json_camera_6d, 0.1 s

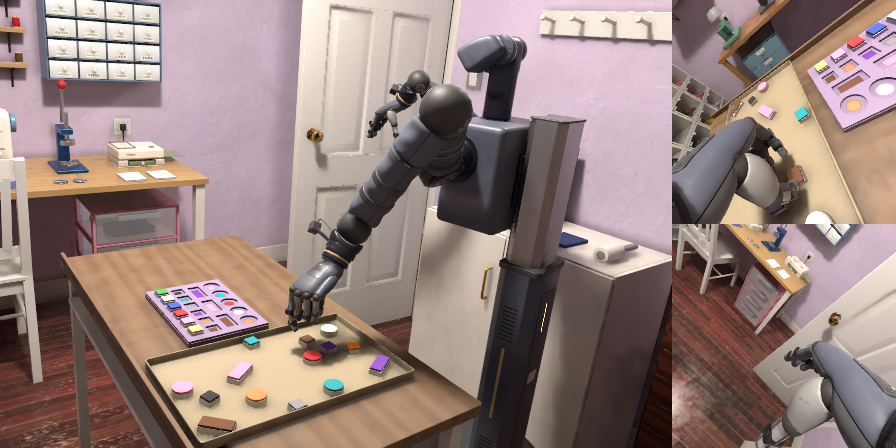R 161 -294 1966, -8 95 30, -74 -26 63, 96, tips 15 -12 123, 21 106 124, 4 106 125, -13 107 122, -28 104 102. L -65 204 1204, -9 95 30, 72 -15 68, 20, tips 15 -22 124, 15 -72 125, 6 -43 74, -10 -41 66, -21 -39 60. Camera 616, 8 -95 -30
{"right": {"position": [0.161, -0.294, 1.966], "rotation": [-0.673, 0.171, -0.720, -0.735, -0.262, 0.625], "gripper": 0.096, "thumb": [0.015, -0.012, 0.123], "index": [0.021, 0.106, 0.124], "middle": [0.004, 0.106, 0.125], "ring": [-0.013, 0.107, 0.122], "little": [-0.028, 0.104, 0.102]}, "left": {"position": [-0.065, 0.204, 1.204], "rotation": [-0.687, -0.279, 0.671, 0.721, -0.149, 0.677], "gripper": 0.020, "thumb": [0.015, -0.022, 0.124], "index": [0.015, -0.072, 0.125], "middle": [0.006, -0.043, 0.074], "ring": [-0.010, -0.041, 0.066], "little": [-0.021, -0.039, 0.060]}}

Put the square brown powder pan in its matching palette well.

{"right": {"position": [0.161, -0.294, 1.967], "rotation": [-0.674, 0.171, -0.718, -0.734, -0.262, 0.626], "gripper": 0.096, "thumb": [0.015, -0.012, 0.123], "index": [0.021, 0.106, 0.124], "middle": [0.004, 0.106, 0.125], "ring": [-0.013, 0.107, 0.122], "little": [-0.028, 0.104, 0.102]}, "left": {"position": [-0.057, 0.215, 1.202], "rotation": [-0.692, -0.269, 0.670, 0.717, -0.152, 0.680], "gripper": 0.020, "thumb": [0.015, -0.023, 0.124], "index": [0.015, -0.071, 0.125], "middle": [0.006, -0.044, 0.074], "ring": [-0.010, -0.040, 0.066], "little": [-0.021, -0.039, 0.060]}}
